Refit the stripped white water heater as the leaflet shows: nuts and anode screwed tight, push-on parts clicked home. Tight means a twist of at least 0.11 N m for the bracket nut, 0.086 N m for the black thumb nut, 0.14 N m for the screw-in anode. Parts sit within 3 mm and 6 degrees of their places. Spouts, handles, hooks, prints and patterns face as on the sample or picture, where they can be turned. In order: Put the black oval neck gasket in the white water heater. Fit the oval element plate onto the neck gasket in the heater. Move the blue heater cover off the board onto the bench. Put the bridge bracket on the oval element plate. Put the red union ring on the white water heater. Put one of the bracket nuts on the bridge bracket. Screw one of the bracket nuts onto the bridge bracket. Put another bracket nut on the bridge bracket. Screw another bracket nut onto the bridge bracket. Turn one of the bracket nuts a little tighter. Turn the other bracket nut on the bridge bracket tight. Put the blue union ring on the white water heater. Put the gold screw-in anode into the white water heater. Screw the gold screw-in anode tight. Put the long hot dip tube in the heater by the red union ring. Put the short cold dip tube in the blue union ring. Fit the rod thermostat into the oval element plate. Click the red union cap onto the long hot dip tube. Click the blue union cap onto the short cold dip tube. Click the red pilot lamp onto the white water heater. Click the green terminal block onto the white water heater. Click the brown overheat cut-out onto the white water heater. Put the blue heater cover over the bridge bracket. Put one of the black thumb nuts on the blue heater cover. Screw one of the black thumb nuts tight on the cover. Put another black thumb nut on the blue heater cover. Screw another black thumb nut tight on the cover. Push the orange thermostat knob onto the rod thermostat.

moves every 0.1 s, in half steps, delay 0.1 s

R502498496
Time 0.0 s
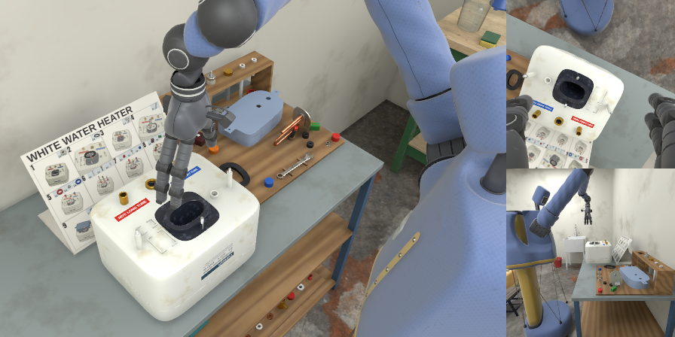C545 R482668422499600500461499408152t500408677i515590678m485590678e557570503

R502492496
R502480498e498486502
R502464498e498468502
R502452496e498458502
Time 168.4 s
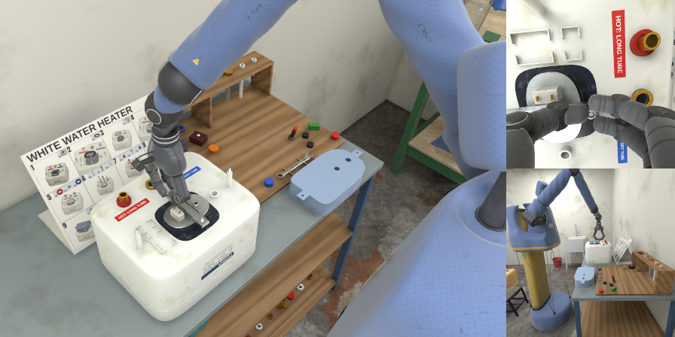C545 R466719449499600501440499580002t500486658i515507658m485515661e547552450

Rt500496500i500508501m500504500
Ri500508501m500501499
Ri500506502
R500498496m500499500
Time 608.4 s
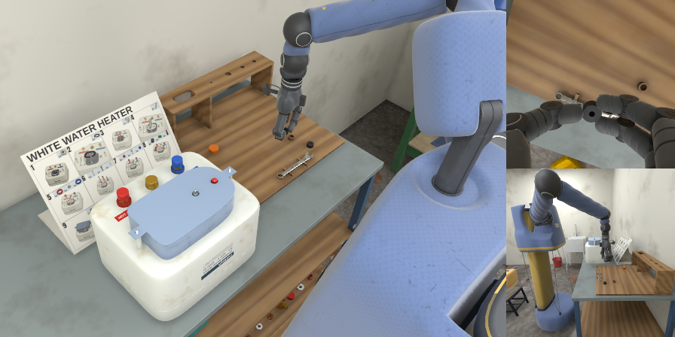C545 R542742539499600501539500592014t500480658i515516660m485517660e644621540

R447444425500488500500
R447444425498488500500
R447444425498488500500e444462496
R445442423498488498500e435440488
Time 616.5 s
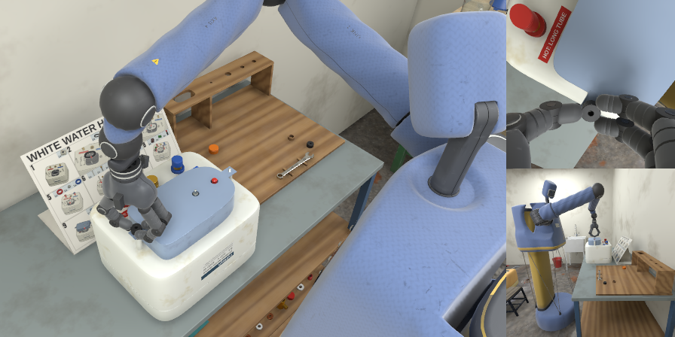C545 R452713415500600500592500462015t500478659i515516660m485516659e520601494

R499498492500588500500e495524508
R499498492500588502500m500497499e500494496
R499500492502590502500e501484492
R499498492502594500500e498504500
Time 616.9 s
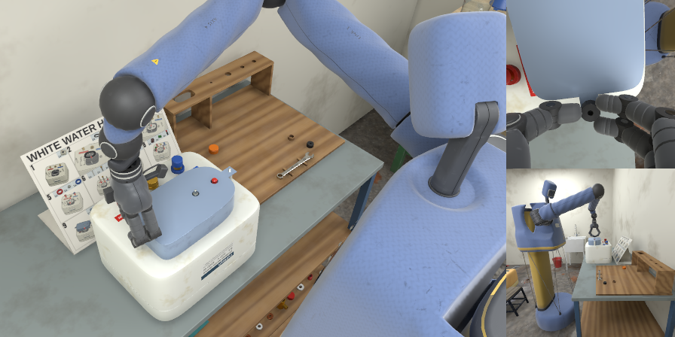C545 R452713415500600500549500413015t500478659i515515660m485515659e520602495

R499500492500594500500e495524508
R500500494500592500500m500498499e500498500
R500500494500590500500i500499500e501484492
R500500494500590500500t500506497
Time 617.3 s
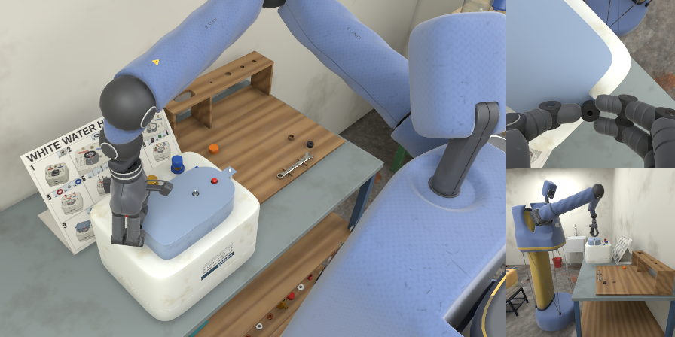C545 R452713415500600500482500402015t500478659i515515659m485515659e520602494

R498500494500594500500e497522508
R498500494500594500500e496506498
R498500494502592500500e502484494
R498498494502590500500e500492496
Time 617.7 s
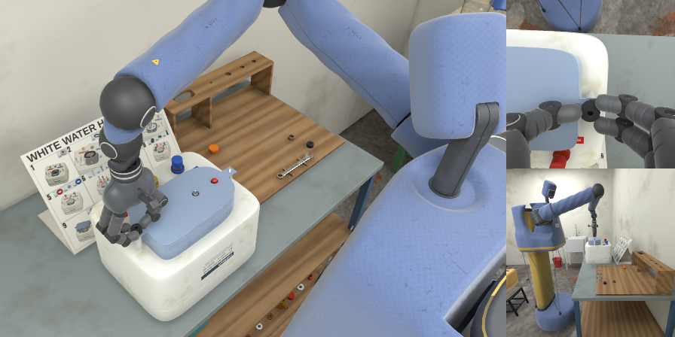C545 R452713415500600500423500436015t500478659i515515660m485515659e520603495

R498498494500592500500
R498500494500594500500
R498498496500582500500e496520506
R498496494500548500500e502492498
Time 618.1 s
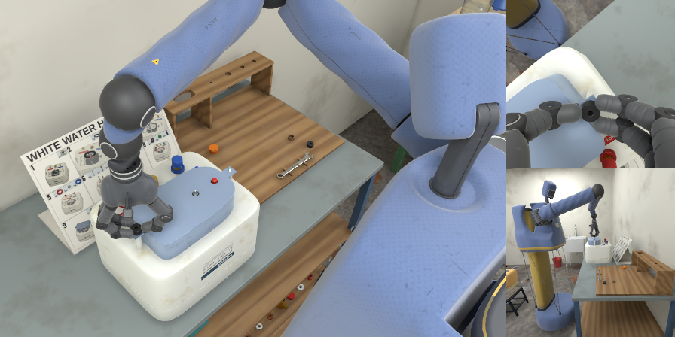C545 R452713415500600500400500500015t500478659i515515660m485515660e519604495

R498494494
hold
hold
R500498498500500500500
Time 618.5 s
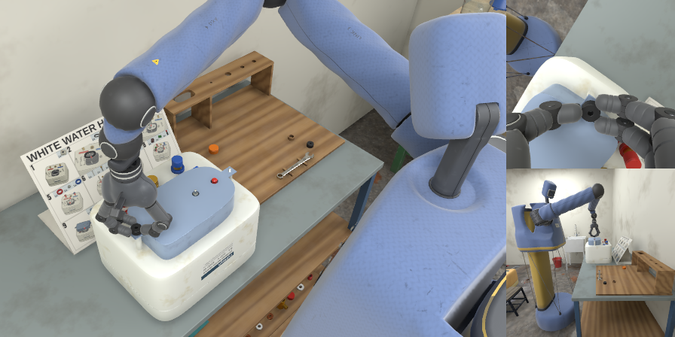C545 R452712415500600500402500522015t500478659i515515660m485516660e520603495

hold
hold
hold
hold
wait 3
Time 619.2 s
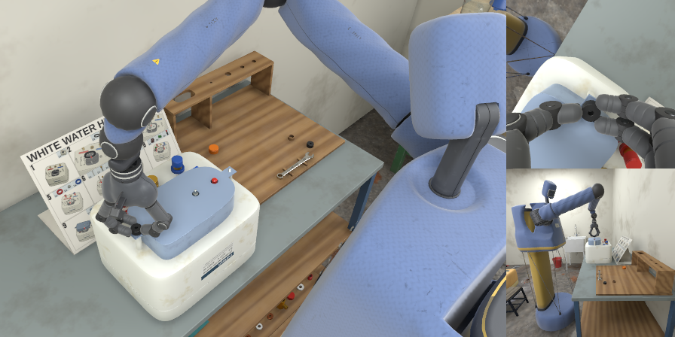C545 R452712415500600500402500522015t500478659i515515660m485516660e520603495

Ri500498499
Rt500502499i500499500m500499500
Rt500499500i500501500m500501500
Rt500498500i500502500m500502500
Rt500497500i500504500m500504500
Rt500496500i500505500m500505500
hold
Rt500500499i500504500m500503500
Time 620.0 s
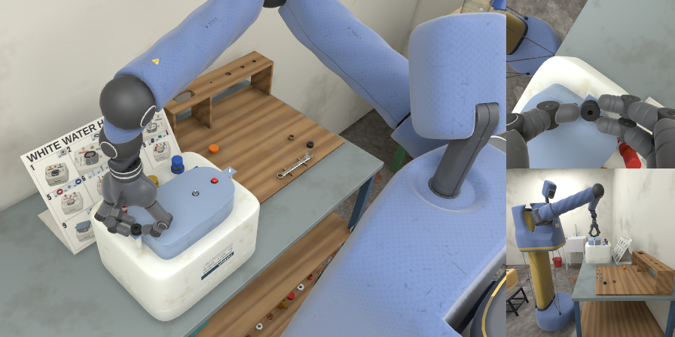C545 R452712415500600500402500522022t500475659i515519660m485519660e520603495

Rm500502500
Rt500502500
R502498496500498500500
R502498496500468500500t500501500
R500498496500432500500
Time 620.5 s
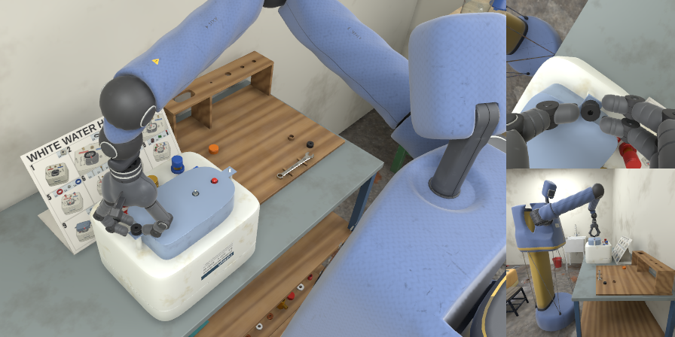C545 R452712415500600500402500521025t500475659i515523660m485522660e520603495

R500498496502412500500e503476490
R502500496500406500500
R502502496500402500500e505474492
R500500498500402500500
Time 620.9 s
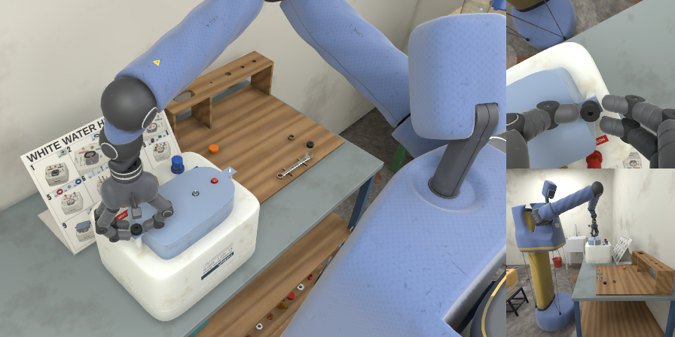C545 R452712415500600500407500463025t500475659i515523660m485523660e520599493

R500498498500402500500
R500500498500402500500e505474488
R500498500500400500500
R500498498500400500500
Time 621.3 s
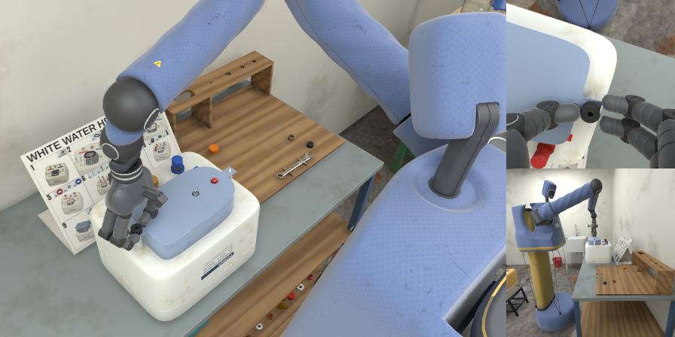C545 R452713415499600500465500406025t500475659i515523660m485523660e522591490

R498498496500402500500e505472482
R498498498500402500500
R498496496500402500500
R500498498500402500500e503470480
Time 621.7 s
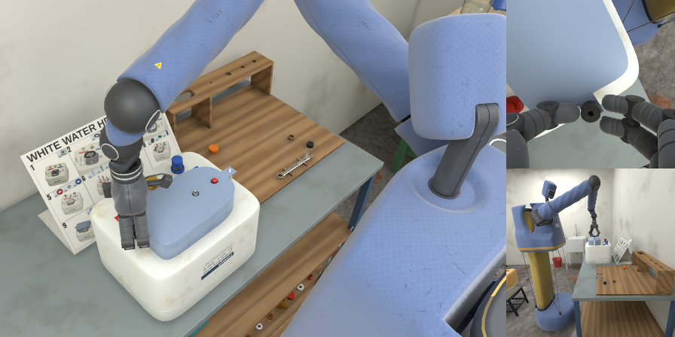C545 R451713415499600500538500407025t500475659i515523660m485523660e523584486

R500498498500400500500
R500498496500400500500
R500498494500402500500e502470474
R500498496500402500500
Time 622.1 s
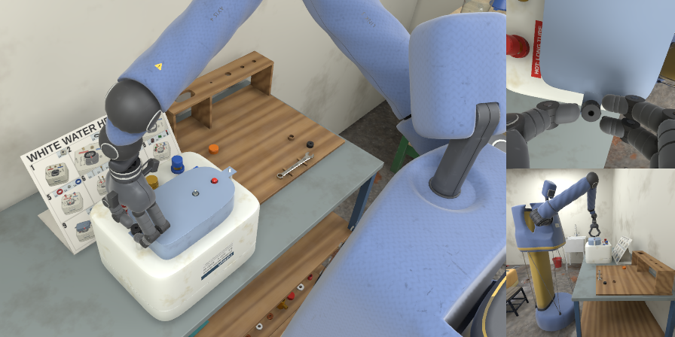C545 R451713415500600500586500449025t500475659i515523660m485523660e524579482

R500498496500400500500
R500498498500402500500e504470472
R500498496500402500500
R502498496500400500500
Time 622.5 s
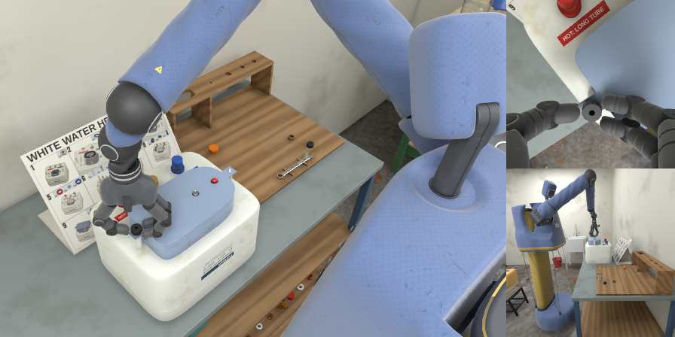C545 R451713415500600500598500521025t500475659i515523660m485523660e525572476

R502498496500402500500e504472470
R500498498500402500500
R500498496500402500500
R502498496500400500500e504472466
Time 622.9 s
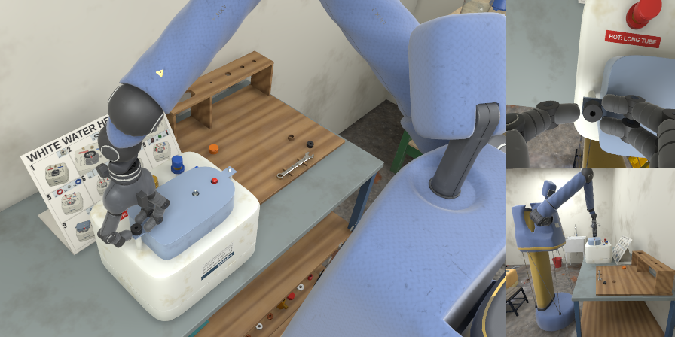C545 R451713415500600501550500587025t500475659i515523660m485523660e526563467

R504498498500398500500
R504498498500398498500e506472462
R502498498500398498500
R500498498500396500500e503474460
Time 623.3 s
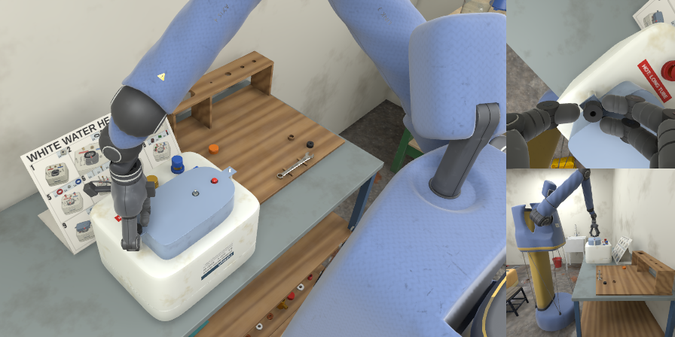C545 R452713414500600501476499597025t500475659i515523660m485523660e527557458

R502498500498396500500
R502498500498398500500t500502500i500498500m500498500e503476458
R502498498500420500500t500505500i500495500m500495500
R502498498500452500500i500495500m500495500
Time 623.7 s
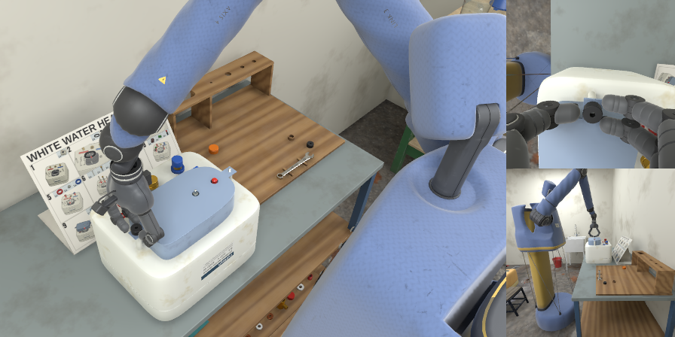C545 R452713415500600500420500561024t500476659i515523660m485522660e528552451

R500498498500478500500t500504500i500495500m500495500
Rt500499500i500495500m500500499
Rt500498500i500495500
R500498498500500500500t500500499i500500499m500499499
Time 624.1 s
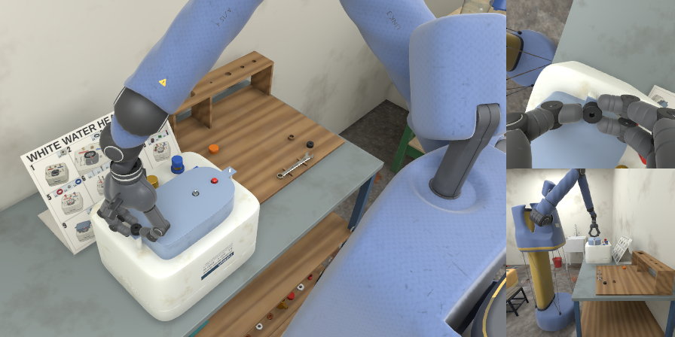C545 R452713415499600500409499541016t500479659i515516661m485519660e529550447

Rt500503498i500499498m500496499
R502498498500502500500t500503499i500500499
R502498498500530500500
R502498496500572500500
R500498496500596500500t500503499i500498499
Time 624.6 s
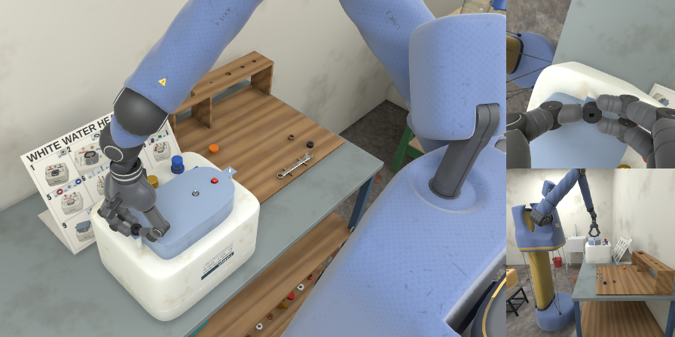C545 R452713415500600500416500555016t500479658i515516660m485518660e528552451

R500498496500602500500m500496499e493530545
R500498496502604500500t500504498i500497499m500495498
R500498496502604500500
R500498496500602502500
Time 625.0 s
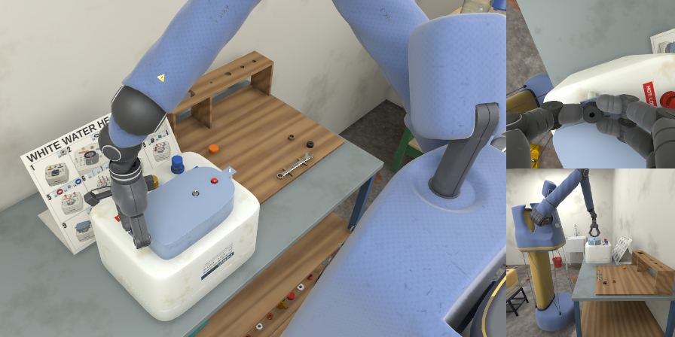C545 R451713414500600500477500597015t500480658i515516660m485518660e527558461

R500498496500602502500e495532540
R502498496500602500500
R502498496500602500500
R502498496500602500500i500497498e492536537
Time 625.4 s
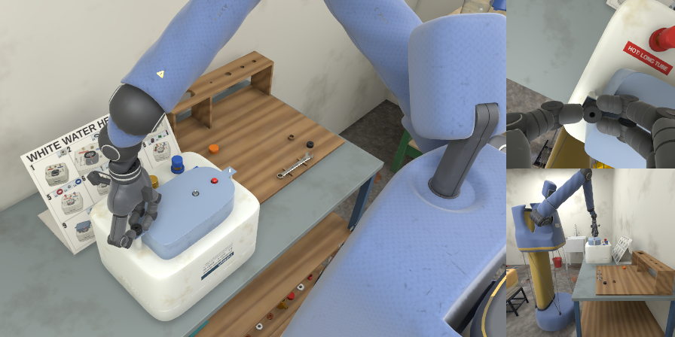C545 R451713415500600500552500586015t500480658i515516660m485518660e526565470

R502498496502602500500
R502498496502602500500
R502498496500602502500e492536533
R502498496500600502500
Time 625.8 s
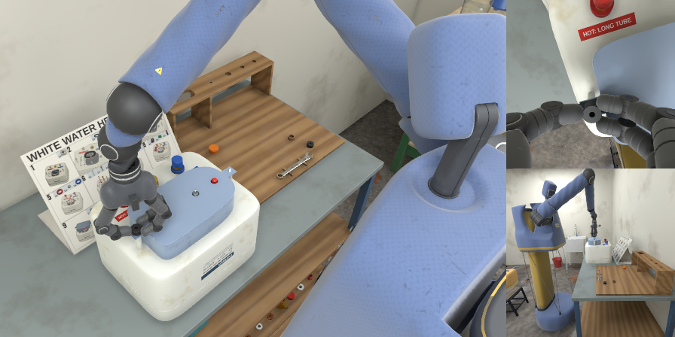C545 R451713415500600500594500535015t500480658i515516660m485518660e525571475

R502498496500598500500
R500496494500598500500e492536525
R500498494502598500500
R500498494502598500500
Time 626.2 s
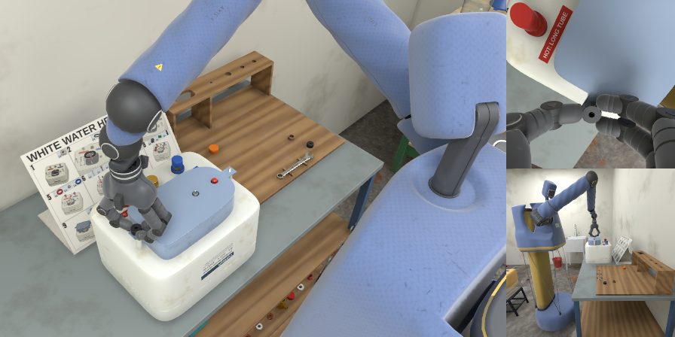C545 R451713415500600500593500462015t500480658i515516660m485518660e524578482

R500498494500598500500e493534522
R500496494500596500500
R500496496502596500500
R500496494502598500500e493532516
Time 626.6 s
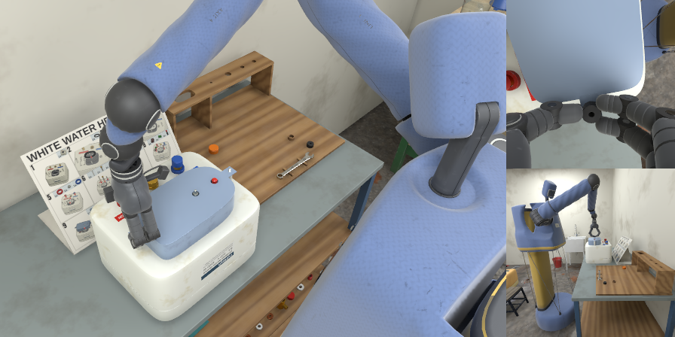C545 R452713416500600500535500406015t500479658i515516660m485517660e522587487

R500498494500598500500
R500498494500598500500e495530516
R500496496502598500500
R500496494502598500500
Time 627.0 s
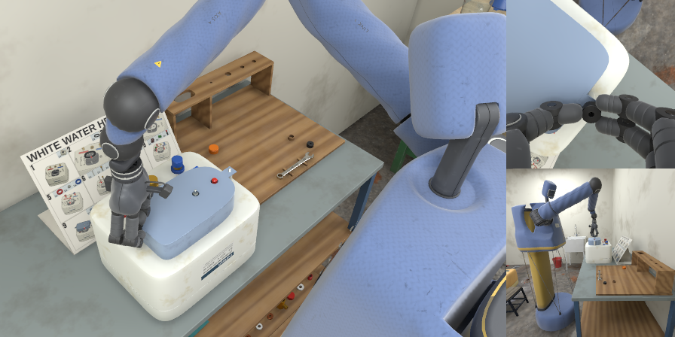C545 R452713415500600500463500407015t500479658i515516660m485517660e521593491

R500498494500598500500e495532514
R500498494500598500500
R502498494502598500500
R500498494502598500500i500499500m500496497e493528510
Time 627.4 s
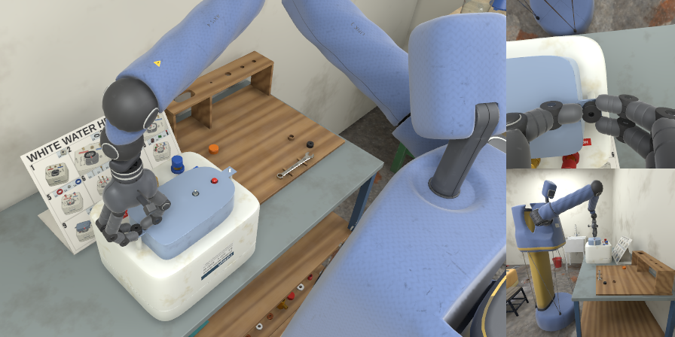C545 R452713415500600500415500448015t500479659i515515659m485517660e521598493

R500498494500592500500t500503499m500497498e496518506
R500498494500568500500t500501500i500499500m500499500e502496500
R500496496500542500500t500499500i500501500m500501500e503476490
R502498496500520500500t500497500i500502500m500502500
